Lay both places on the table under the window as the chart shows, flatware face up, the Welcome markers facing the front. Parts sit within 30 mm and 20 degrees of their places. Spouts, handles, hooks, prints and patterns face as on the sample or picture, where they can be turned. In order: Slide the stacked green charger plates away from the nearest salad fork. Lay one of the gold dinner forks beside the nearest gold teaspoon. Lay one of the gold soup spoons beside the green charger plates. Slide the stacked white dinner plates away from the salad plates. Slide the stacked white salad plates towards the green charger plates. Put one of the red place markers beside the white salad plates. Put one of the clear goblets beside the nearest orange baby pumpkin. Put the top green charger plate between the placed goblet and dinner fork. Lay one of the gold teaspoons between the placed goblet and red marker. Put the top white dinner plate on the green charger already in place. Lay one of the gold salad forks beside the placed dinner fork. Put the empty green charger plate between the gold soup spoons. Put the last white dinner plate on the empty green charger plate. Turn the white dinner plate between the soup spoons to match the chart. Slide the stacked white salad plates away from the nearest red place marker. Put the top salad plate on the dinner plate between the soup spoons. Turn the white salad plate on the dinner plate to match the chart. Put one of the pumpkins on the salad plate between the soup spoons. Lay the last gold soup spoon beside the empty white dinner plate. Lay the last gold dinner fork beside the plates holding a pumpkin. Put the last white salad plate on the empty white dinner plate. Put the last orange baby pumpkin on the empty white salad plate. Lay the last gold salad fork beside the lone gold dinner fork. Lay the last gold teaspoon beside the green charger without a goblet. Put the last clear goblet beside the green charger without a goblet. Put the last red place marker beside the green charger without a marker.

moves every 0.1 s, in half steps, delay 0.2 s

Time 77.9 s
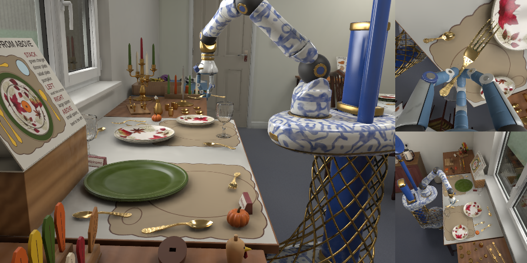C515 R509561650499600499464501593003t500486647i506504646m494504646e541467583

R516568484500538500500
R517586487500538500500
R514600491500532500500e466546503
R511608491500524500500e463554507
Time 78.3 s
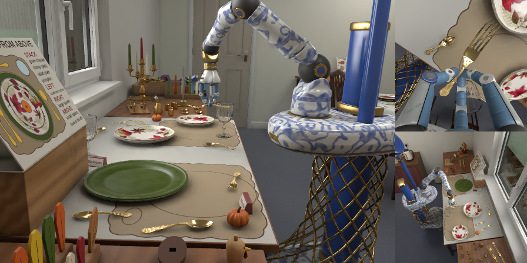C515 R512574647500600499487501599003t500486647i506504646m494504646e537473581

R507608493502514501500e464556516
R505604496502508501500e468554521
R503590500500504500500e474550523
R501570498e480542520
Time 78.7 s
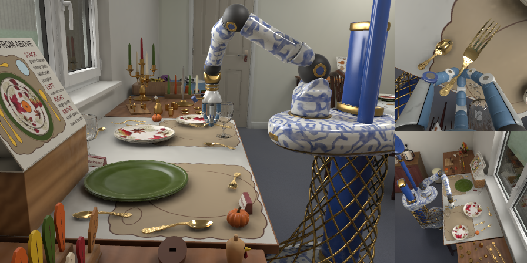C515 R513599646500600499500501600003t500486647i506504646m494504646e529484584

R501548498
R500530500
hold
R500502500
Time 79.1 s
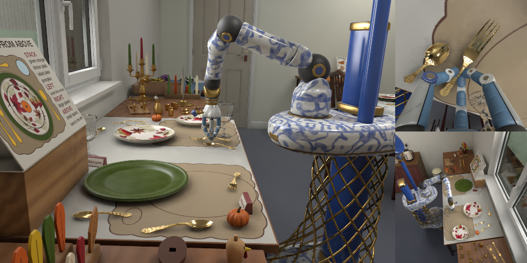C515 R513608646500600499501501600003t500486647i506504646m494504646e526491588

hold
hold
R497500500500502503500t500506497i494496496m507496496
R494500501t500502499i498498499m502499499
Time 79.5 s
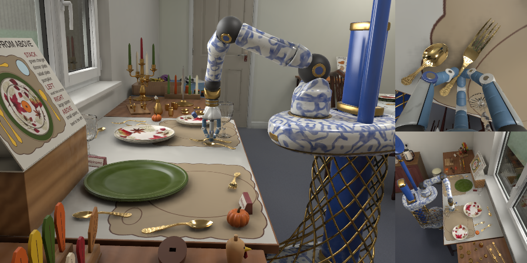C515 R513608646500600499501501600003t500486647i506504646m494504646e526491588

R496500502t500499500i501500500m499500500
R499496502t500499500i501501500m499501500
R500480500t500498500i502501500m498501500
R500460500t500498500
